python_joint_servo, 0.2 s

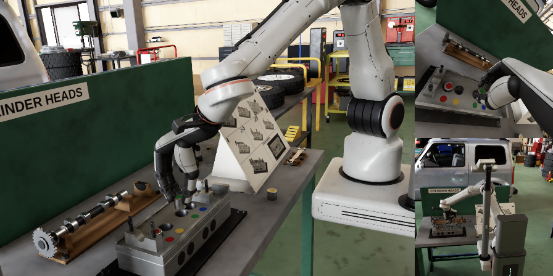R joints -64 16 106 -63 70 84, 414 441 117, 1 0 -100, 97 -26 1, 19, tips 22 48 177, 34 88 178, 9 87 178, -15 61 79, -31 60 72. Torso joints 459. Base. Camera -13 1051 476, 47 -83 -29, -88 -48 -6
arm.servo_j([-1.125, 0.272, 1.849, -1.105, 1.218, 1.464])
arm.gripper.move(0.019)
arm.move_thumb(0.022, 0.048, 0.177)
arm.move_index(0.034, 0.088, 0.178)
arm.move_middle(0.009, 0.087, 0.178)
arm.move_ring(-0.015, 0.061, 0.079)
arm.move_little(-0.031, 0.060, 0.072)
torso.move(0.459)
base.move(0.000, 0.000, 0.000)

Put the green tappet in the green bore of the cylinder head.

arm.servo_j([-1.122, 0.274, 1.845, -1.099, 1.218, 1.460])
arm.gripper.move(0.004)
arm.move_thumb(0.022, 0.057, 0.175)
arm.move_index(0.033, 0.084, 0.177)
arm.move_middle(0.008, 0.081, 0.176)
arm.move_ring(-0.015, 0.062, 0.079)
arm.move_little(-0.030, 0.059, 0.072)
